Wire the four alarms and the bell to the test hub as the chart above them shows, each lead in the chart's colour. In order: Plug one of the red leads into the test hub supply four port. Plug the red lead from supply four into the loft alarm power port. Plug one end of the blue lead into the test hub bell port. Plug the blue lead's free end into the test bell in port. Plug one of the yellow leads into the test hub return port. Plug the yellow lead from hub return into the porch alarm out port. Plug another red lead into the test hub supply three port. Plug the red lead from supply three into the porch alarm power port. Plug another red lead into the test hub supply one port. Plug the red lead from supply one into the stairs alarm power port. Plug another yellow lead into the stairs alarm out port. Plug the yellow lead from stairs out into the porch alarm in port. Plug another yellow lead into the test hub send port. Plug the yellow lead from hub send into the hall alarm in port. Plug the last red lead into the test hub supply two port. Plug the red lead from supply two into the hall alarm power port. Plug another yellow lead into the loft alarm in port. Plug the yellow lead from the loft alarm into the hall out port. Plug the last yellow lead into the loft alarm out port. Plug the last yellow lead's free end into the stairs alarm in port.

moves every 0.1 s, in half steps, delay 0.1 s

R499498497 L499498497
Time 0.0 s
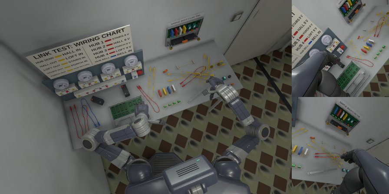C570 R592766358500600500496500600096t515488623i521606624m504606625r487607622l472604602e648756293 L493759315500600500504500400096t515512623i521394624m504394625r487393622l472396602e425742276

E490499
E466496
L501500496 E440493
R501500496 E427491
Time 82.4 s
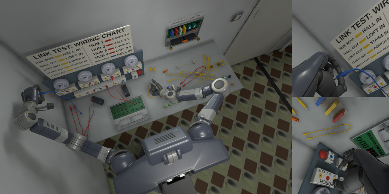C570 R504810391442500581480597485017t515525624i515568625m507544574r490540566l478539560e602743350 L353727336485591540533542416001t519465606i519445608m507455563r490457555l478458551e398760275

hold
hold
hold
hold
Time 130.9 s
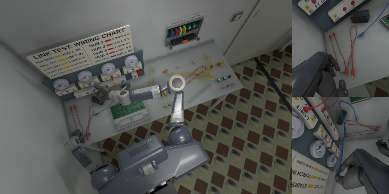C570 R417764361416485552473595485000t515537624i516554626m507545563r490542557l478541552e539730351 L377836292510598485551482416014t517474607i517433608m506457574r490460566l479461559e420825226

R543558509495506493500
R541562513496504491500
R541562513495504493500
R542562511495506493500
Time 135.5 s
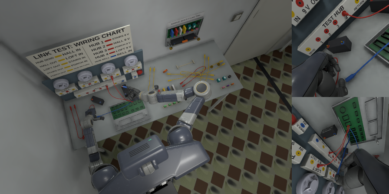C570 R461798374420501560485597479000t515537624i516554626m507545563r490542557l478541552e574740345 L389859340500600500523500403010t518471606i518435608m506456575r490460566l479461560e413822240

hold
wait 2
L501508498500498500500
L500518500500494500500
L501530498502492501500
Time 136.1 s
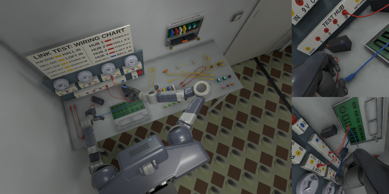C570 R461798374420501560485597479000t515537624i516554626m507545563r490542557l478541552e574740345 L389861340500600499525499403010t518471606i518435608m506456575r490460566l479461560e413822240

L503538499503490499500
L503538499
L501532498500496500500
L499524497
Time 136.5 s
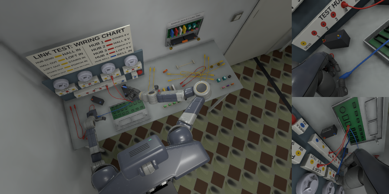C570 R461798374420501560485597479000t515537624i516554626m507545563r490542557l478541552e574740345 L389868341500600500529500404010t518471606i518435608m506456575r490460566l479461560e416823240

L501514498
L501506498
hold
hold
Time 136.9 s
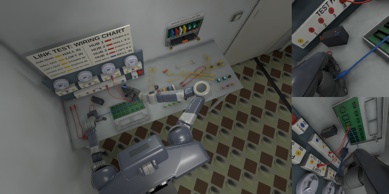C570 R461798374420501560485597479000t515537624i516554626m507545563r490542557l478541552e574740345 L389871341500600500530500405010t518471606i518435608m506456575r490460566l479461560e417824240

hold
Lt500495500i501505500
hold
Li501505500
Li500505500
Lt500499500i500505500
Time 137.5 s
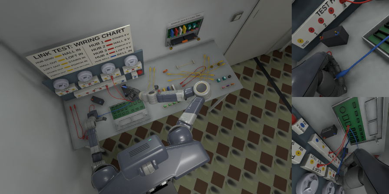C570 R461798374420501560485597479000t515537624i516554626m507545563r490542557l478541552e574740345 L389871341500600500530500405003t518466606i519440608m506456575r490460566l479461560e417824240

Lt500501500i500501500
Lt501498498i501504497m500500498r500500499l500499499
Lt501492495i502508494m500500497r500500497l501500497
Lt501488493i502511493m500500497
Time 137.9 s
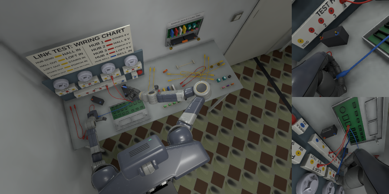C570 R461798374420501560485597479000t515537624i516554626m507545563r490542557l478541552e574740345 L389871341500600500530500405002t518466606i519443607m506456574r490460565l479461559e417824240

Lt501489495m500500497r500500497l501500497
L501496498t501488495i502512494m500500497r500500497l501500497
L501490498m500500497
L503476499m500500497r500500497l500500498
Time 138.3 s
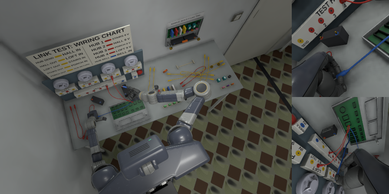C570 R461798374420501560485597479000t515537624i516554626m507545563r490542557l478541552e574740345 L389871341500600500530500405000t518464605i522444607m506456570r490460561l479461555e416824240

L505460498m500500497r500500497l500500498
L505462498
Re506520501 L503480499t503488493m500500497r500499498l500499498
Re511536501
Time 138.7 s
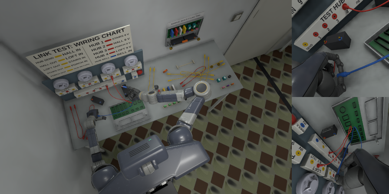C570 R461798374420501560485597479000t515537624i516554626m507545563r490542557l478541552e575742345 L390864341500600500530500405000t517464606i525445608m506456566r491460558l479461553e416823240

R501494498e512526499 L503478499m500500497
R501482498e508502498 L506444501m500499498r499499499l500499499
R506470501502506501500 L508414502e470482514
R512460507502514501500 L507398504e461474522
